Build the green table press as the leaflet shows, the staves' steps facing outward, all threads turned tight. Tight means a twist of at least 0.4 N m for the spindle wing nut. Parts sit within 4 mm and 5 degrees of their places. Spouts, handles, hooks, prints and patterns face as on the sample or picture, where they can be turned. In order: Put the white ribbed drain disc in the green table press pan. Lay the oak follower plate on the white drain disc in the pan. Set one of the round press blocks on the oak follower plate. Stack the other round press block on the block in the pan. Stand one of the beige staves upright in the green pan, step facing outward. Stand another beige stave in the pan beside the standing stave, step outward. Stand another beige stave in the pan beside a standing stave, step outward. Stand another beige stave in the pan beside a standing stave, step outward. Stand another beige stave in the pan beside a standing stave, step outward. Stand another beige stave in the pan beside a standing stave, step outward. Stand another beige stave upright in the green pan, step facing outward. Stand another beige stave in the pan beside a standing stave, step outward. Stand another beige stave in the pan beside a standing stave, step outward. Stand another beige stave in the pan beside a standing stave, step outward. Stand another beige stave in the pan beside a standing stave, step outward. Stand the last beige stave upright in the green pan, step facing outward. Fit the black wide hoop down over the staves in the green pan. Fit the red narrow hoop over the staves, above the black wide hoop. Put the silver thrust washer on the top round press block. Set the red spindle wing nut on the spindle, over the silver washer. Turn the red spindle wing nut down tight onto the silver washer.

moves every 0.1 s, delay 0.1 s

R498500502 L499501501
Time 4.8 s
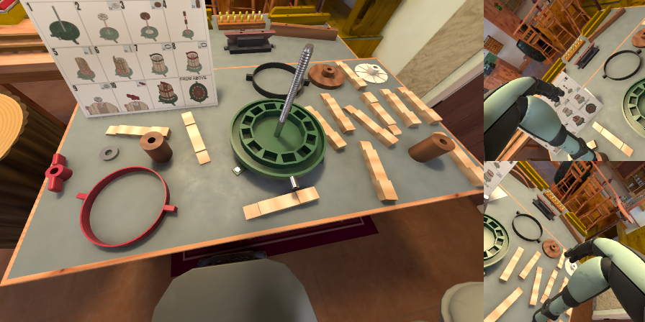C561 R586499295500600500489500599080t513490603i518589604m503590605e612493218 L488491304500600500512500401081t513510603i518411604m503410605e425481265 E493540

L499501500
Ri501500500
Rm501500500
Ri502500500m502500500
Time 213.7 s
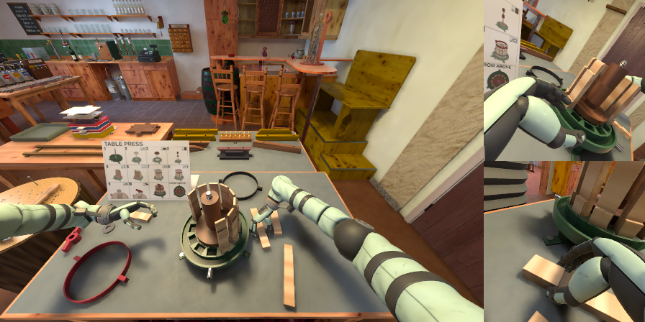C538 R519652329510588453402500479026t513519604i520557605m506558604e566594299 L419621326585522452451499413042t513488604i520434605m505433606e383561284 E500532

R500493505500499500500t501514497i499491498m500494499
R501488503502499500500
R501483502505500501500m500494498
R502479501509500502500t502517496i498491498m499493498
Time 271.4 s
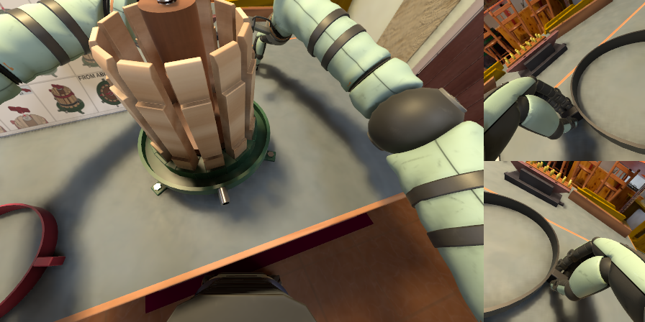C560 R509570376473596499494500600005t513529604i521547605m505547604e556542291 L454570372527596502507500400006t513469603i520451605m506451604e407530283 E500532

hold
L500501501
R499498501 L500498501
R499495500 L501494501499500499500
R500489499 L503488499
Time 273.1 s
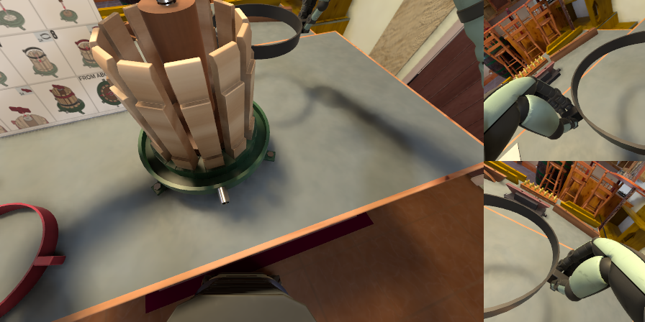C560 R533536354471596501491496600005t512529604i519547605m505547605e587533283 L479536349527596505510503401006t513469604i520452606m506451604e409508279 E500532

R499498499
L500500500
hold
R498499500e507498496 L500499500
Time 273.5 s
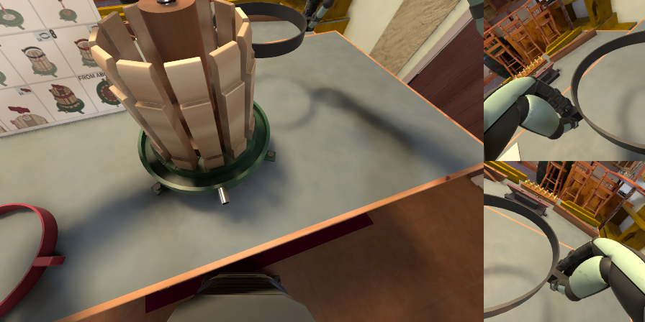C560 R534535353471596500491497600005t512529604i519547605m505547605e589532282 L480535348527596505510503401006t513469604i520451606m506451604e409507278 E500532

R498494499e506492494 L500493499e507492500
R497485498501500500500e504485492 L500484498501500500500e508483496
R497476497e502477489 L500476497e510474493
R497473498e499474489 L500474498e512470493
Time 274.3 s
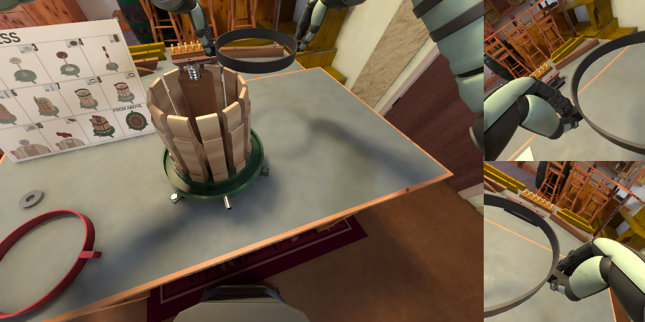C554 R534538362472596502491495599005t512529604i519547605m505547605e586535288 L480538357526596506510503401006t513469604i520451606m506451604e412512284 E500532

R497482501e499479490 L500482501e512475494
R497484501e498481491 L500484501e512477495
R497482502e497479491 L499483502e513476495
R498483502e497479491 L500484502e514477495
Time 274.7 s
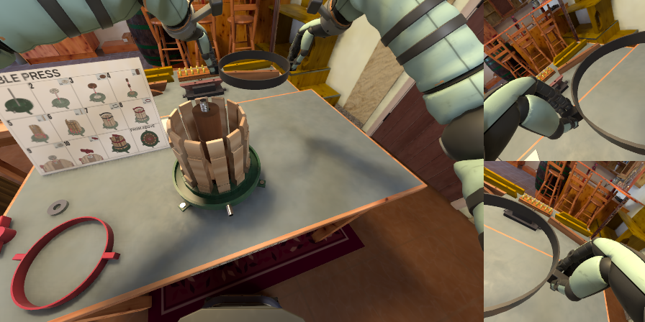C550 R533544370471596502490495599005t512529604i519547605m505547605e583538293 L480543365526596507510504401006t513469604i520451606m506451604e415515288 E500532

R497485502e497480491 L500484502e514477495
R497485503e496480492 L500484502499500499500e515476495
R498487503499500500500e495482492 L500487503e515478496
R497492503e495485492 L500491503499501500500i495525486e515481496
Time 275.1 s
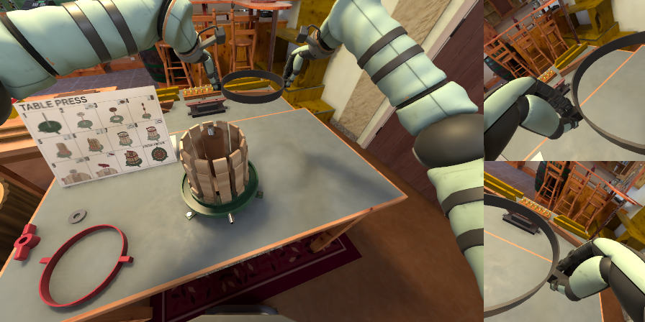C547 R533549379472596501490496599005t512529604i519547605m505547605e578541298 L480549373527596506510503401006t513469604i520451606m506451604e418519293 E500532

R497499504499500500500e498494495 L500498503e512488498
R497503503e502502498 L500503503
hold
hold
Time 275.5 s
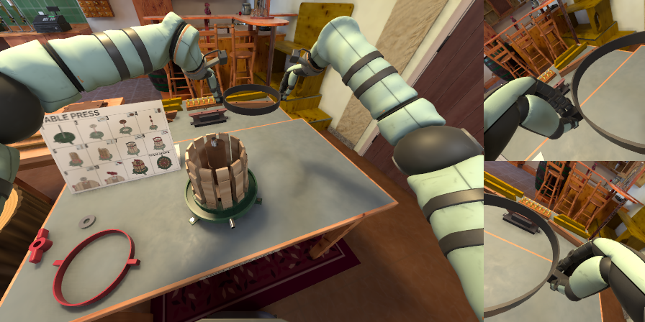C545 R533556383472596500491497600005t512529604i519547605m505547605e575544300 L479555378527596505509503400006t513469604i520452606m506451604e420521296 E500532

hold
Rt506537477i496478488
R497498500 B499504500
B496516499
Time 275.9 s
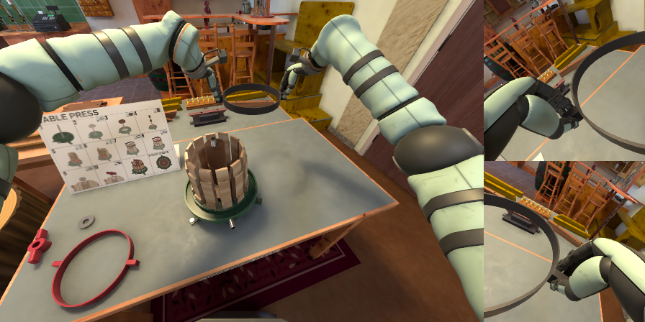C545 R533555383472596501491497600005t512529604i519547605m505547605e575544300 L479555378527596505509503400006t513469604i520452606m506451604e420521296 E500532

B492532499
L493498499500500499500 B489542498
B489545498
B490540499
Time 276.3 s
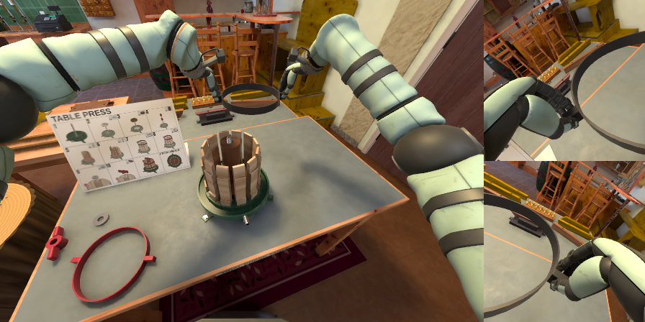C545 R532555383472596500491497600005t512529604i519547605m505547605e576544300 L478555377527596505510502401006t513469604i520452606m506451604e421521295 E500532

Lm498514493 B493527499
hold
hold
Lm502513493
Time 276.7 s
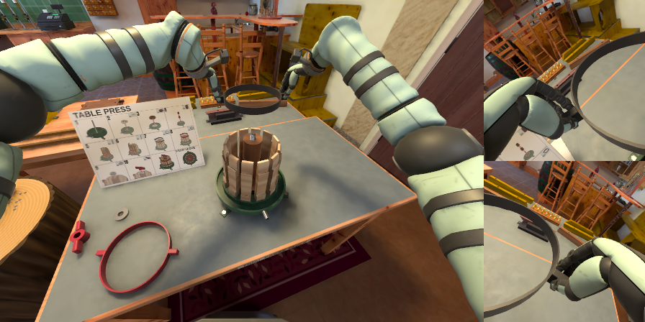C545 R535555384472596501491497600005t513529604i519547605m505547605e577544300 L481555378527596505510502400005t513469604i520452606m501452604e423521297 E500532

Lm504511495
L493497498
hold
Lt505465478i494525486m499514492
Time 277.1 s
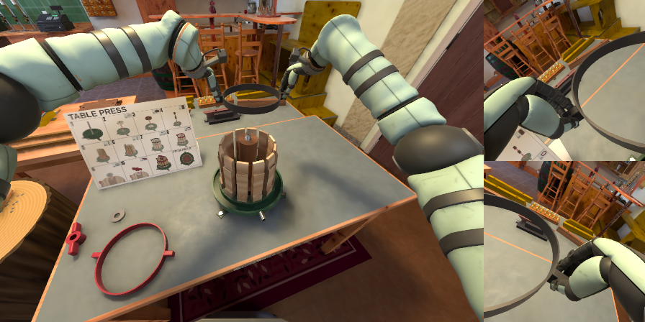C545 R533555383472596500491497600005t512529604i519547605m505547605e575544300 L479555378527596505510503401006t514470604i520452606m506451604e420521296 E500532

hold
hold
hold
R496497496499499500500 L499497494499499499500m502512493
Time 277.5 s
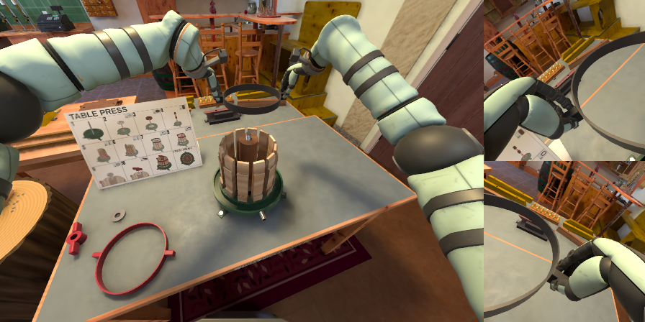C545 R533555383471596500491497600005t513529604i519547605m505547605e574544299 L479555378526596505510502400005t513469604i520452606m502452604e420521296 E500532

R495495490498498500500 L499496486498498499500
R496495483497496500500 L500495477498497499500
R496496477497495500500 L500495468497496499500
R495496469497494499500 L500496458496495500500t505465479i494526485m503512494
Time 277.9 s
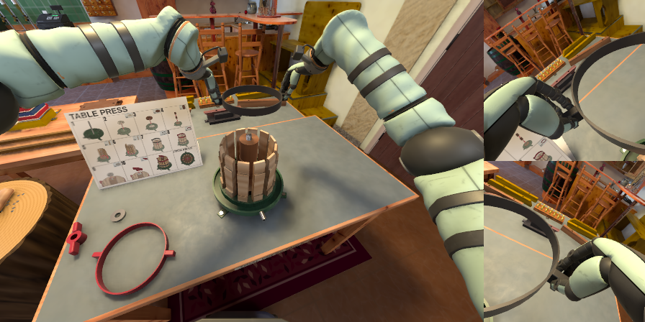C545 R533554377472596496487500599005t512529604i519547605m505547605e577544299 L479554370527596504514500401005t513469604i520452606m501452604e417518294 E500532

R494497463497493499500 L500497450497494500500
R493499460498492500500 L499498446499493499500
R492501460499492501500 L498501446500493499500
R491505465500493501500 L498506453500494500500
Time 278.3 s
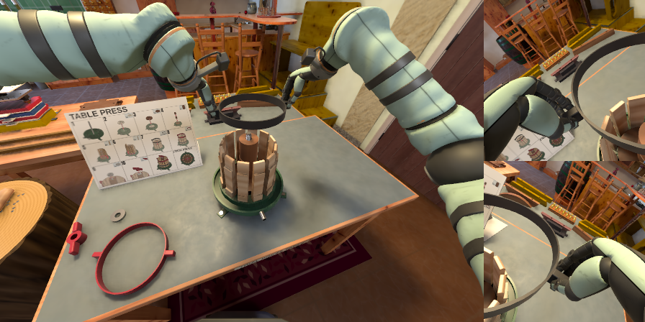C545 R532553361473596492477502597005t512529604i519547605m505547605e588546295 L479553348528596505524498403006t513470604i520452606m504451604e407511286 E500532

R491509471501494500500 L497509462501495500500
R492513480501495500500 L498512473501497500500
R493515487500496501500 L498515483501498500500
R495516494 L499516492
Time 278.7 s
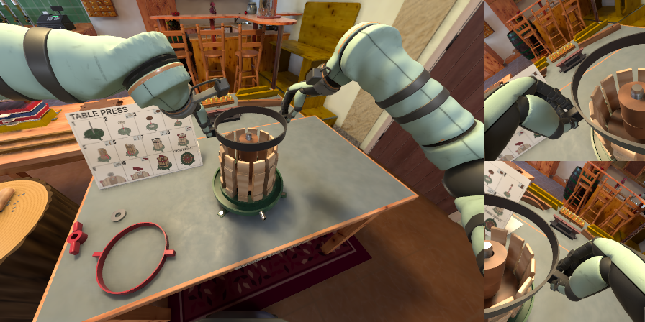C545 R529558350474596492470500595005t512529604i519547605m505547605e595550291 L478558333527596509531500405006t513470604i520452606m504451604e402509282 E500532

R496514499 L500514498
R497511500 L500510501
R497507500500499500500 L500507501
hold
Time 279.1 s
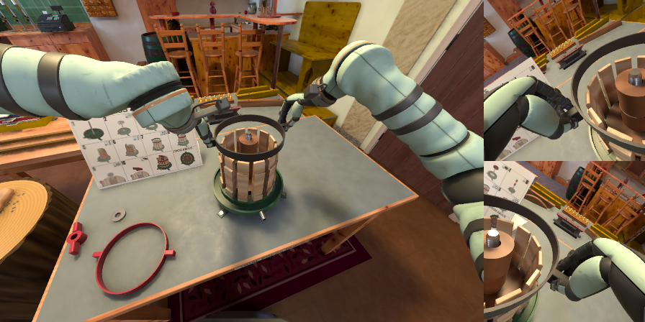C545 R529563348473596492469500595005t512529604i519547605m505547605e597554289 L478563331527596509532500405006t513470604i520452606m504451604e401510282 E500532

hold
R497500500
hold
L500500502
R496502501500499501500 L500501501501500501500
R496505501501499501500 L500503501502500501500t505466479i494527484
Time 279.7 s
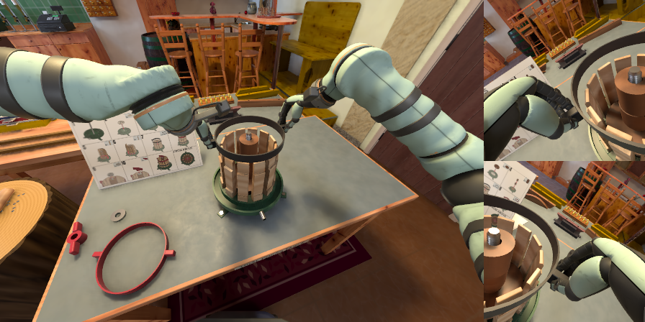C545 R529564348474596492469500595005t512529604i519547605m505547605e597555289 L478564331527596509532500405006t513470604i520452606m504451604e401511283 E500532

R496505501502499502500 L500503501503499501500
R496505502502499502500 L500504501503499501500
R497508501501499501500 L501506501
R497510500 L500510501
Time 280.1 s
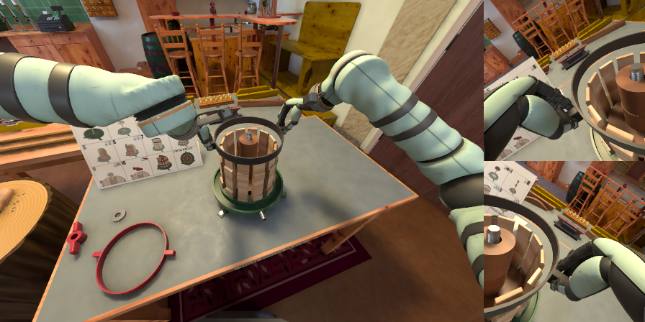C545 R528566349472596494468497595005t512529604i519547605m505547605e598558289 L477566331524596512533504406006t513470604i520452605m504451604e402511283 E500532

R497515501 L500514501
R496519501 L500518501
R497518500 L500518502
R497516500 L500515501
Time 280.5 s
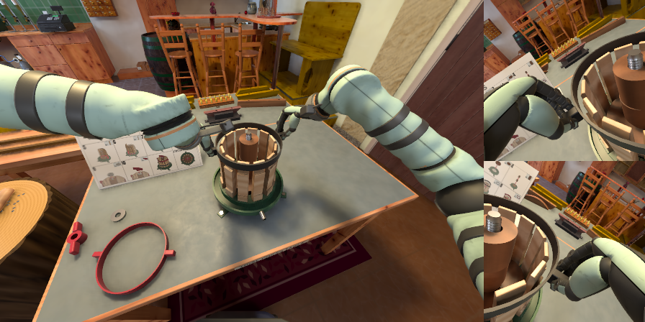C545 R528572349472596494467496594005t512529604i519547605m505547605e598561288 L478572331524596513533504406006t513470604i520452605m504451604e403513285 E500532

R497513500 L501512501
R497512500 L500511501
R497518500 L500517501
R497527500t506536478e505521490 L500527502
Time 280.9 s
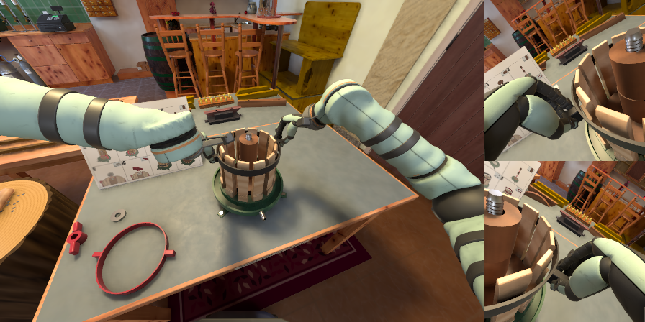C545 R528578349472596494467496594005t512529604i519547605m505547605e599565286 L477578331524596513533504406006t513470604i520452606m504451604e403516287 E500532

R497534501 L501534502
R497537501 L501536502t504467481i494529483m500514492
R497533500 L500532501
R497527499 L500526501
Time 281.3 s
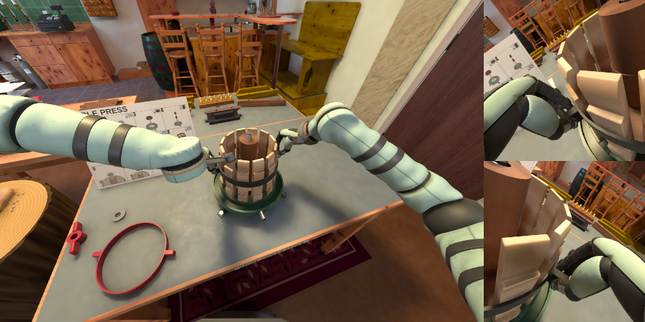C545 R528592349472596494467496594005t513530603i519548606m505548605e598574283 L478591331524596512533504406005t513469603i520452606m503451604e405523291 E500532

R497518499 L500518501
R497510500 L500509501
R497505501 L500504501
Lt505465479
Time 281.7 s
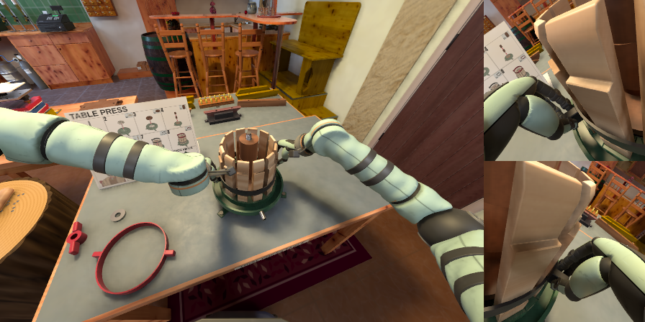C545 R528600349471596494467496594005t512530603i519548605m505548605e598579281 L477600331524596513533504406005t512470604i519453605m501452604e406528293 E500532

hold
hold
Rt502520492i498488495m500490495 L500500502t502480492i497515493m503507496
R498501500t500501500i500500501m500499500 Lt501500500i500501500m500501500
Rt500499500i500501500m500501500 Lt500501500i501499500m499499500
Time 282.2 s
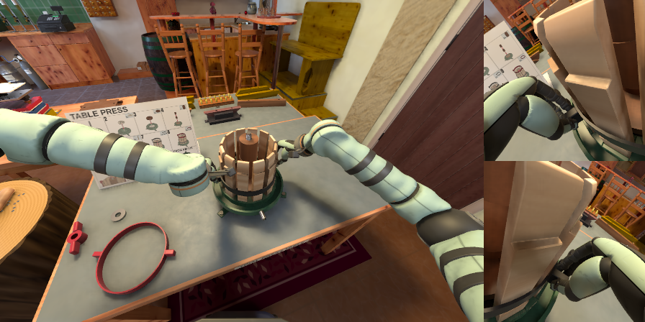C545 R528600349471596494467496594006t512529604i520548605m505548605e598579282 L478600331524596513533504406006t512471604i518452605m502452604e406529293 E500532

R498501501t500499500i500502500m499502500 L499499501t501501500i502498500m498499500
R499499501t500499499i500502499m500502499 L499497501t501501500i501498500m499498500
R500496501t500499500i500503500m500503500 L497493500t501502500i500497500m500497500
R502492500t500493500i500509500m500508500 L494490498499498500500t501508500i500491500m501490501
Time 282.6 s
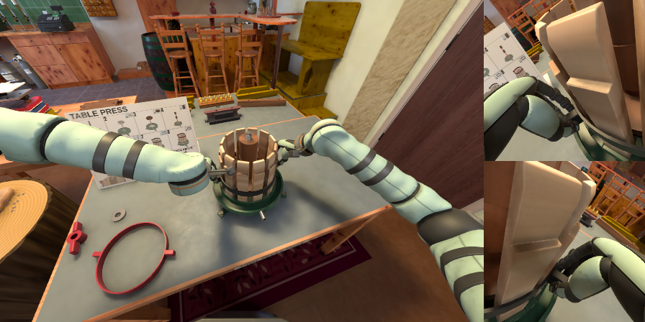C545 R528599349471596494467496594011t512526604i520550606m505550605e598579282 L478599331524596513533504406011t512474604i520450606m500450604e406528293 E500532

R504488499t501490500i500511499m500510500 L492488497498495500500t501509500i500490500m501489501
R505484499501500501500t501492500i500508499m500508500 L489488495498492500500t500507500m503492501
R506481498t500496500i500504500 L486491494497489499500t500503500m504497500
R508476496501500501500 L485496493496485499500
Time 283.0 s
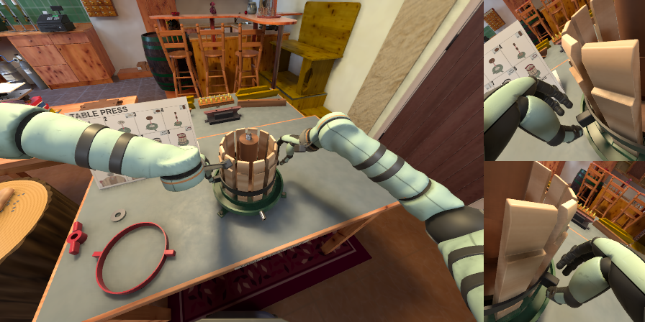C545 R531593348470595495467495594029t513518604i520560605m505560605e600576282 L474593329524596513541502409029t513482604i520440606m502440605e404524291 E500532

R508473493501500502500 L484500492495483499500
R506472490501500502500 L483502492495483499500m501500500
R503470488501501502500 L482503492495482499500
R500471486501501503500 L482504492494482499500
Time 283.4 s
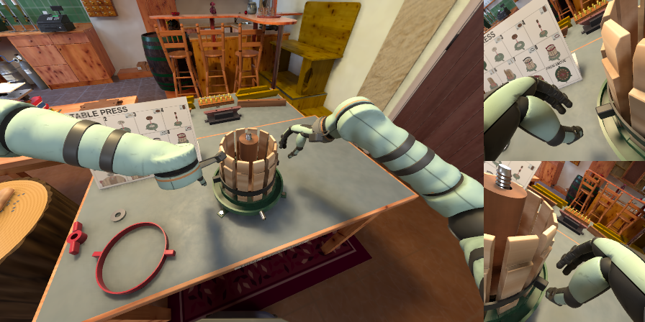C545 R534581344468595497468492594030t512517604i520561605m505560605e605569280 L467593325522597512563495423030t513482604i520440606m505440605e402522289 E500532

R496472484501501503500 L482505492494483499500
R490474483501501502500e509488494 L482506492495483499500
R484477482501501502500 L482506492495482499500
R479481482501501502500 L482506492495482498500
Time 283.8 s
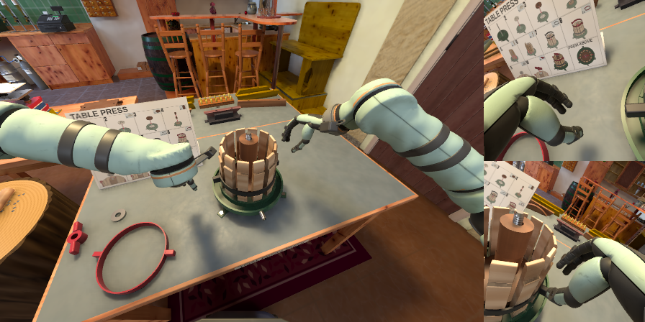C545 R531569336464593500470488595030t512517604i520560605m505560605e608563279 L459595321521597510582488444030t513482604i520440606m505440605e401523289 E500532

R476484482500501502500 L482506492495483498500
R473488481500501502500 L482506492495483499500
R471491481500502501500 L482506492495482499500
R469494482500502501500 L481506492495482499500
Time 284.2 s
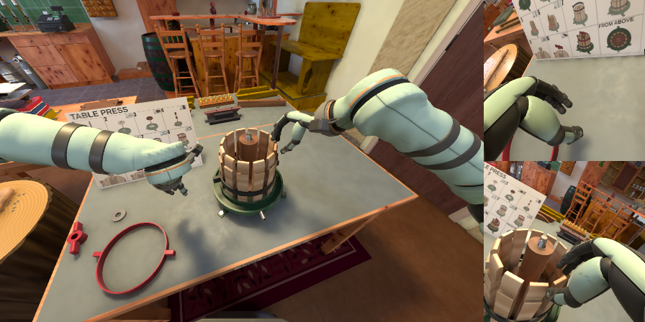C545 R521562328462592502473486595030t512517604i520560605m505560605e606558282 L451598316521597509593483469030t513482604i520440606m505440605e397525287 E500532

R468497482 L480506491494482499500
R467502482500501501500 L481507491494483499500
R467505483500502501500e483498512 L481507491495483499500
R468508484499502500500e481499512 L481507491495483499500
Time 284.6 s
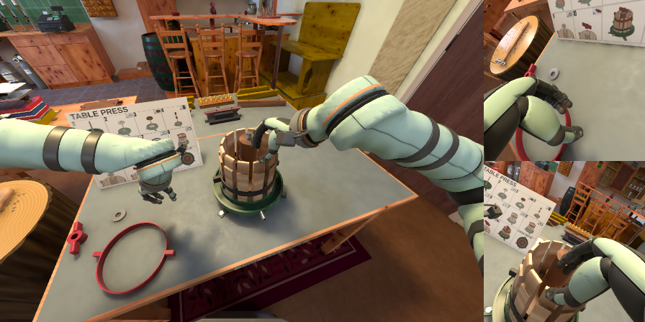C545 R507561319461592504475486596030t512517604i520560605m505560605e598553289 L443600312521598507598479497030t513482604i520440606m505440605e393527284 E500532

R469510484499502500500e480498511 L481506491495482499500
R469511484499502500500 L481506490495482499500
R469514484499502500500 L480506490495483498500
R469516485499502500500 L480506490495483498500
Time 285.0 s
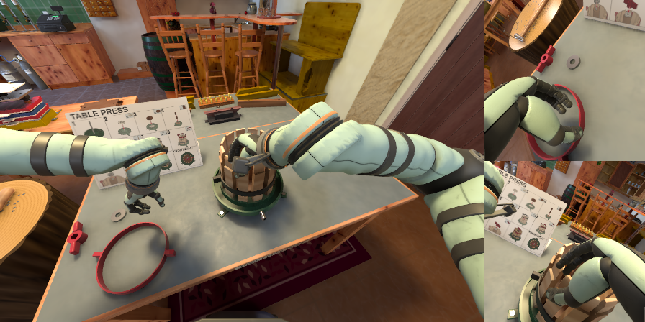C545 R494566311461592504479487597030t512517604i520560605m505560605e586553296 L435603307521598505594478525030t513482604i520440606m505440605e388529281 E500532

R470518486499502500500 L480506489494482499500
R472520487499502499500 L480506489494482499500
R473521487499502499500 L481506490495483499500
R474523486499502499500 L481506490495483499500
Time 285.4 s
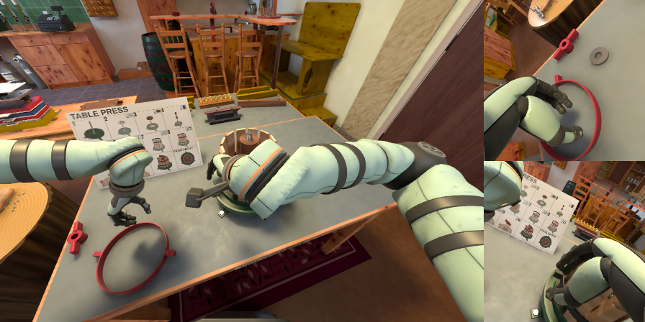C545 R481574305462593504482488598030t512517604i520560605m505560605e572553301 L426605302522597503583479552030t513482604i520440606m505440605e382532275 E500532

R475524487499503499500 L480506489495483499500
R475525487498503499500e475512501 L480506489495483499500
R476526487498502499500 L481506489495482498500
R477527488498502499500 L481506489495482498500
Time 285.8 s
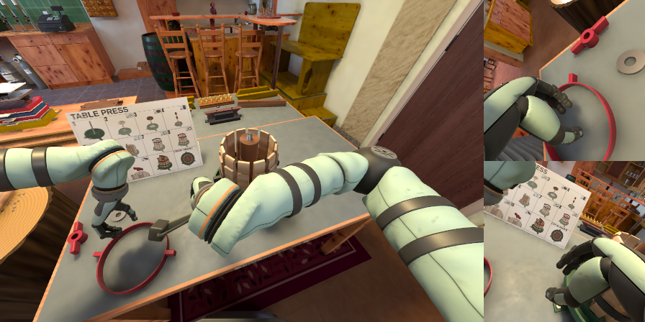C545 R470585298464593504486490599030t512517604i520560605m505560605e558557302 L418607297523597502566483573030t513482604i520440606m505440605e376533268 E500532

R478528489498503499500 L481506489495483499500
R479528489498503498500 L482507489495483499500
R479528489498503498500 L482507489494482499500
R479529489498503498500 L481507490494482499500
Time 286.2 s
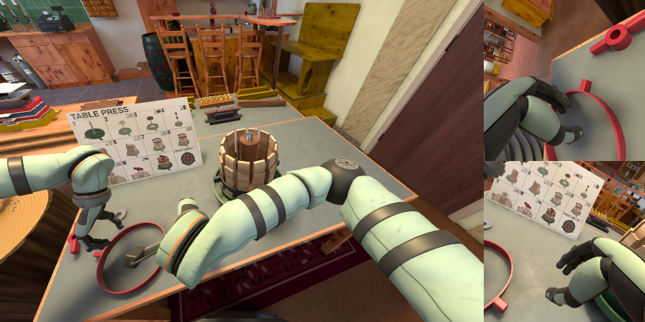C545 R461598293467594503490493599030t512517604i520560605m505560605e545563301 L410610291525597502543488590030t513482604i520440606m505440605e372535261 E500532

R480529489497503498500 L482508491495483499500
R482526490497503498500 L483509491495483498500
R484523491498503498500 L483510492495483498500
R487520493498502498500 L485510494496485499500
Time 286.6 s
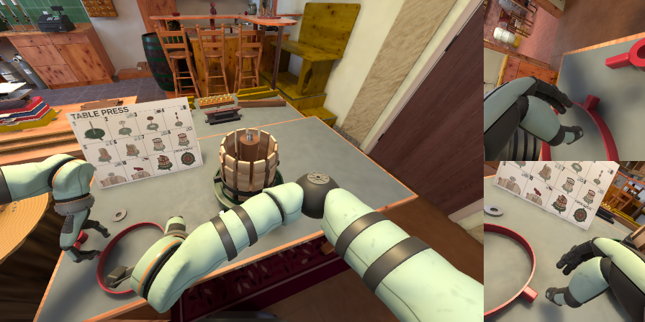C545 R453610287470595501495497600030t512517604i520560605m505560605e535569297 L403613286527596501517495598030t513482604i520440606m505440605e369535255 E500532

R489516495498502498500 L488508495497488500500
R491512497 L492506497497491500500
R493509498499501499500 L494504499498494499500
R496505499 L497503500
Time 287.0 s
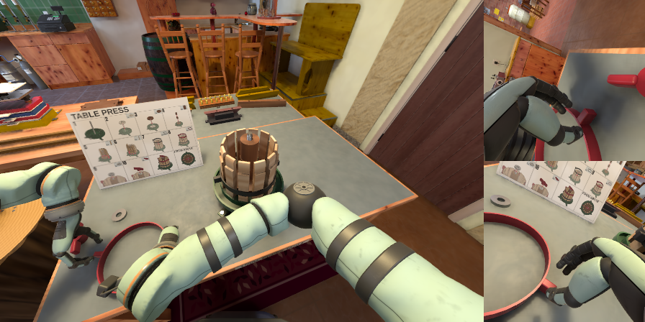C545 R449616285472596500497500600030t512517604i520560605m505560605e529573294 L399616284527596501499499600030t513482604i520440606m505440605e368536252 E500532

hold
R499501501 L499501501
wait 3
R498501501
hold
hold
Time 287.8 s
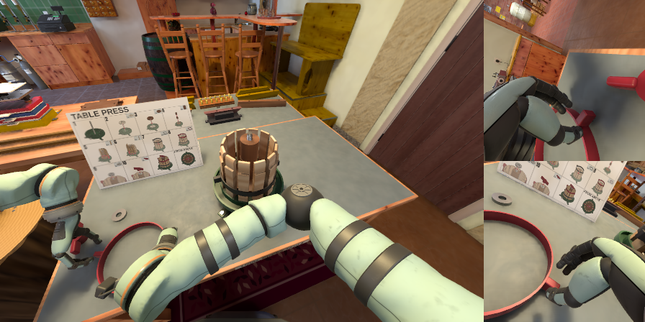C545 R449617284473596499498500600030t512517604i520560605m505560605e527574293 L398616284528596501499499600030t513482604i520440606m505440605e368536251 E500532

hold
R499509502t500505500i500495500m500496500 L498508501499499500500t500495500i500507499m500504500
R500516503 L496515501
R500517503i500494500m500496500 L497517502m500504500
R499515502t500504500i500494500m500495500 L498516502t500496500i500504500m500504500
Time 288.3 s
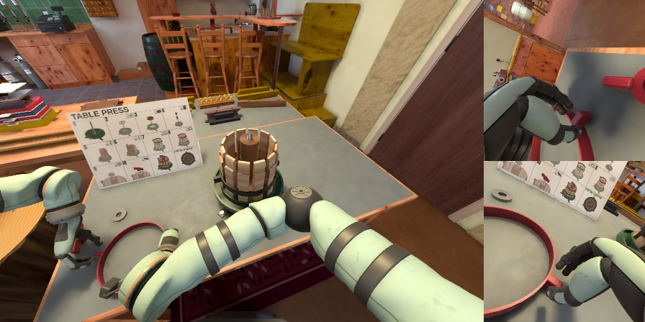C545 R449620285473596499498500600024t512520604i520557606m505558605e528575293 L398620284528596500498500600023t513479604i520444605m505442605e368538253 E500532

R499510501i500494500 L498510501t500496500i500504500m500504500
Rt500503500i500494499m500495500 L499504501m500504500
R499501501t500503500i500494499m500495500 Lt500496500i500504500m500504500
Rt500503500i500495500m500495500 Lt500496500i500499500m500504500
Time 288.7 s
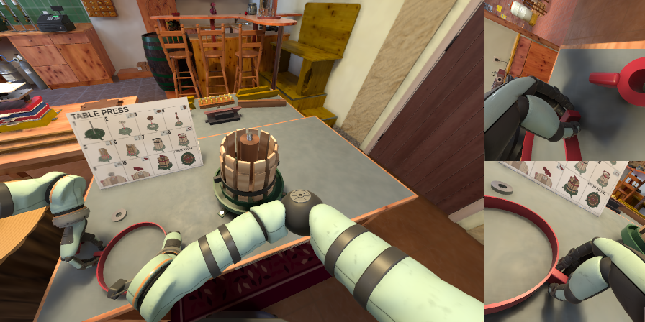C545 R449624285473596499498500600015t513524604i520551605m505553605e528577292 L398624284528596500498500600015t513475604i520448605m505447605e368540254 E500532

Rt500503500i500496500m500495500 Lt500496500m500504500
Rt500499500i500501500m500495500 Lt500496500m500504500
Rm500495500 Lt501492497i500505499m500504498
Rt501509498i499495498m500497498 Lt503476490i498513496m500511494
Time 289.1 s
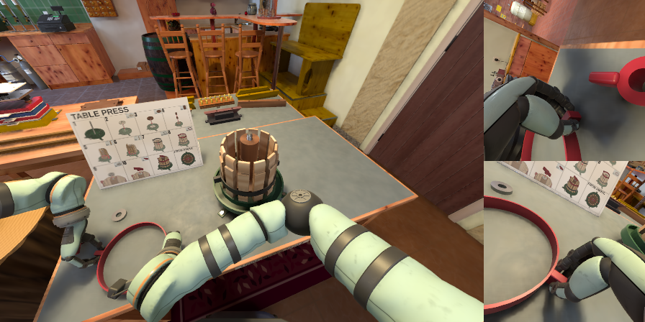C545 R449624285472596499498500600010t513525604i520548606m505548605e528577292 L398624284528596501498500600011t513472605i520448605m505450606e368540254 E500532

Rt503526490i497486495m500491494 L499502501t505464478i497520491m499517489
Rt505538480i496480491m499485490 Lt505463476i497519491m499519488
Rt506539476i496479489m498482488 Li498520491m498519489
R499501501t506539477i496479489 Li500520491
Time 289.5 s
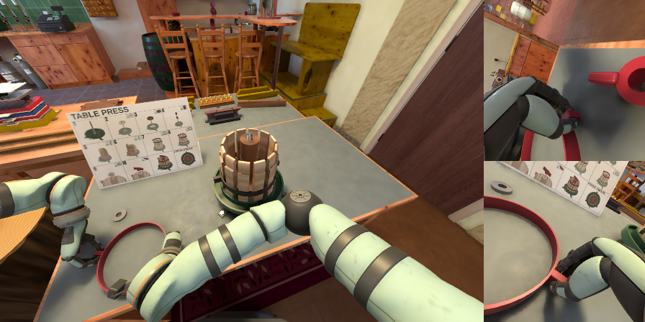C545 R449624285473596499498500600006t513527604i519546605m506546605e528577292 L398624284528596501498500600006t512469603i516451604m505451604e368540254 E500532

Rt506538477m498481488 Lt507464478
Ri496478489
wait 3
R499499501 L500498500
R499496501 L501495500
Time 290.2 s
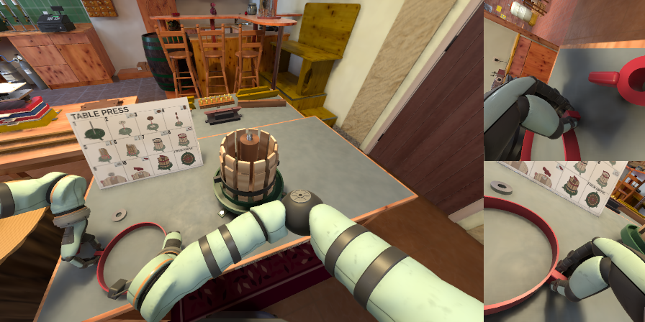C545 R449624285472596499498500600005t513528604i520546605m505546605e528577292 L398624284528596500498500600006t513469604i518451605m505451605e368540254 E500532

R500490502 L501490502
R502484504 L503485503
R507477508500499499500 L508479506500499499500
R512470512499498498500 L513474510500498498500
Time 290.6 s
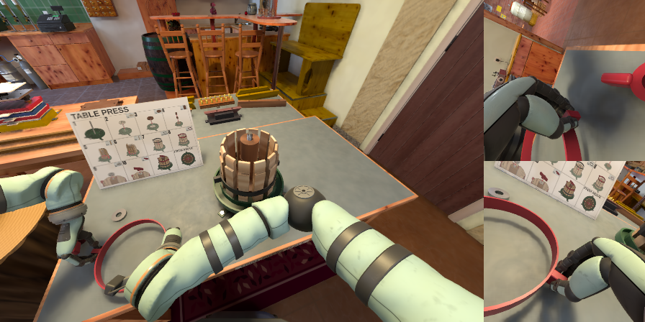C545 R451618286473596499498500600005t512528604i520546605m505546605e529575293 L399618284528596501498500600006t513469604i518451605m505451605e368538253 E500532

R517464517499498497500 L519470514500497497500
R521461521500497497500 L523467516500497496500
R524460523500496497500 L525465517500497496500e505489506
R526459523500497496500 L527465518499496497500t504464477
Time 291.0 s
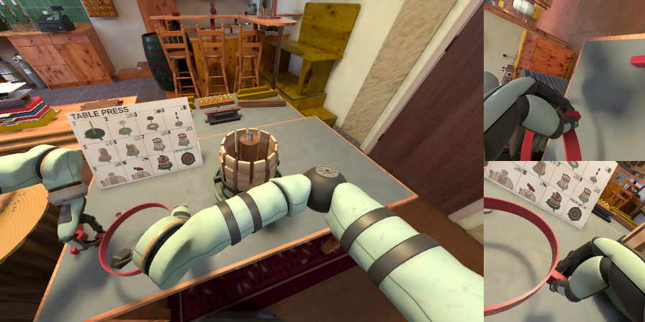C545 R460602293476597498494500600005t512528604i520546605m505546605e538566298 L408604290532595502494500600006t513469604i518451605m505451605e369535253 E500532

R526460523500497497500 L528465518499496497500
R526460524500496497500m498482489 L528465517500496497500
R527461524500496497500 L529466517500496497500
R527462525500496498500 L530466518500496497500
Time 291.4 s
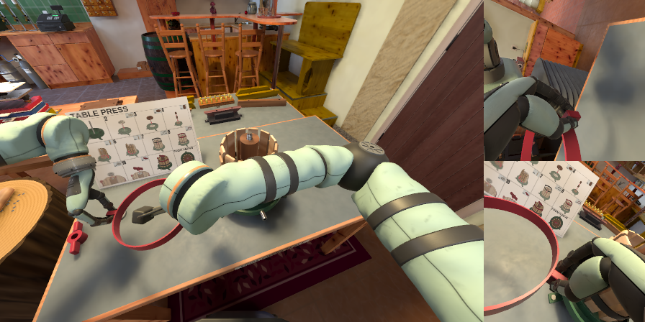C545 R472584303480598497489500599005t512528604i520546605m505546605e551554302 L421588297535594503488501599006t513469604i518451605m505451605e371531258 E500532

R528463525499496498500 L530466519500496498500
R529464526499496498500e536487497 L531467519500496498500
R530466527500496499500 L533469520500496497500
R531469528500496499500 L533470522501496497500
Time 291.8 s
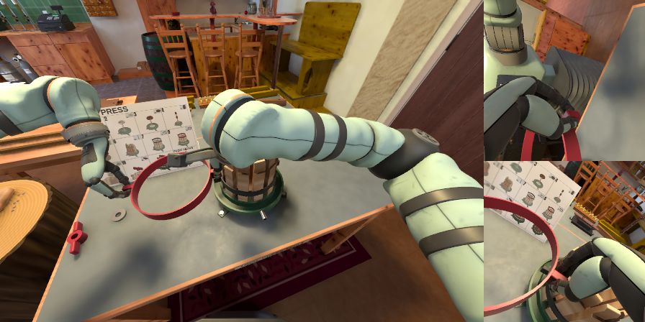C545 R486567314482598496483501599005t512528604i520546605m506546605e565547302 L435572305537593505482501598006t513469604i518451605m505451605e376529266 E500532

R533472529500496500500 L534472523501496497500
R534475531499496500500e532503491 L536475524500496498500e525491526
R535479533499496501500 L538479525500495499500e529490527
R536485533500496502500 L539482526501495499500
